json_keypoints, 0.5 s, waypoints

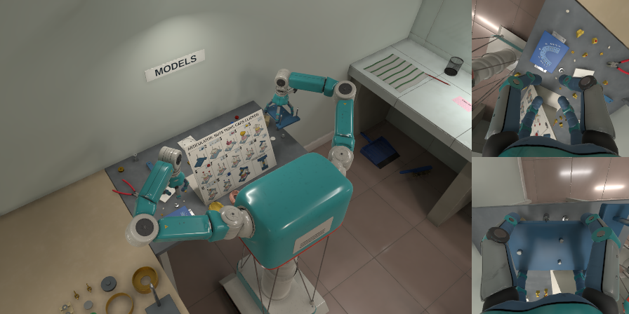R 514 -327 144, -2 -1 -100, -69 73 1, 120, tips 0 -65 124, 65 0 123, 0 68 123, -69 0 124. L 327 353 199, 0 1 -100, 21 98 0, 40, tips 0 27 123, 27 0 123, 0 -27 123, -27 0 123. Base. Camera -537 656 1474, 53 -36 -77, -55 -83 2
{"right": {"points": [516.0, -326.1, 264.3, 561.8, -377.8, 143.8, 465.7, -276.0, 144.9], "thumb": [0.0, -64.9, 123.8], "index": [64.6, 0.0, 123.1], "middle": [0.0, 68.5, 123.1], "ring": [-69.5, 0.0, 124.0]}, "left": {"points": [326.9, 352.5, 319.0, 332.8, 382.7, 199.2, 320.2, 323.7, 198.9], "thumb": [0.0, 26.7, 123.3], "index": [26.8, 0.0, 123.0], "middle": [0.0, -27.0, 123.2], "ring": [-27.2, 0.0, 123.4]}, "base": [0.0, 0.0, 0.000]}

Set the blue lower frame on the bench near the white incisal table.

{"right": {"points": [377.2, -294.8, 177.8, 418.5, -341.9, 57.9, 332.0, -251.8, 57.7], "thumb": [0.0, -34.9, 124.8], "index": [10.6, -3.0, 117.1], "middle": [3.0, 13.5, 120.1], "ring": [-20.4, -3.0, 125.0]}, "left": {"points": [326.6, 352.6, 318.8, 332.7, 382.8, 199.0, 320.0, 323.7, 198.7], "thumb": [0.0, 26.6, 123.3], "index": [26.9, 0.0, 122.6], "middle": [0.0, -26.9, 123.3], "ring": [-27.9, 0.0, 123.1]}, "base": [-0.1, -0.1, 0.001]}
